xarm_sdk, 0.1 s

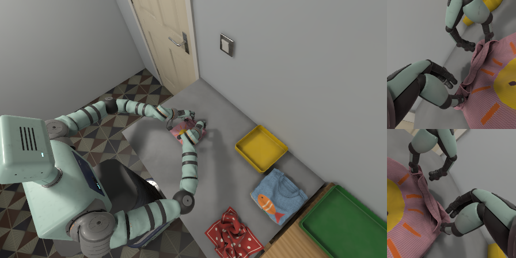R 646 -35 41, 25 4 -97, 85 48 23, 22, tips 12 21 105, 18 55 105, 3 55 106. L 640 72 40, 28 -2 -96, -89 36 -27, 24, tips 12 -19 104, 18 -56 105, 4 -56 105. Base. Camera 371 -455 983, 22 43 -88, 77 -63 -11
right.set_servo_cartesian([645.7, -34.5, 41.3, 166.6, 5.0, 118.4])
right.set_gripper_position(232)
right.move_thumb(12.4, 20.6, 104.8)
right.move_index(17.9, 55.1, 105.4)
right.move_middle(3.1, 55.5, 105.6)
left.set_servo_cartesian([640.0, 71.5, 40.1, -164.5, 4.7, -110.6])
left.set_gripper_position(252)
left.move_thumb(12.0, -19.2, 104.3)
left.move_index(17.8, -55.6, 105.1)
left.move_middle(3.5, -55.8, 105.3)
base.move(0.0, 0.0, 0.0)

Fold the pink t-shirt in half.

right.set_servo_cartesian([649.6, -34.5, 41.7, 165.2, 5.7, 118.3])
right.set_gripper_position(255)
right.move_thumb(12.4, 21.6, 104.8)
right.move_index(17.9, 57.1, 105.4)
right.move_middle(3.1, 57.5, 105.6)
left.set_servo_cartesian([643.8, 71.5, 40.5, -163.1, 5.4, -110.5])
left.set_gripper_position(343)
left.move_thumb(11.1, -13.7, 104.3)
left.move_index(17.8, -59.0, 105.2)
left.move_middle(3.5, -59.2, 105.4)
base.move(0.0, 0.1, 0.0)
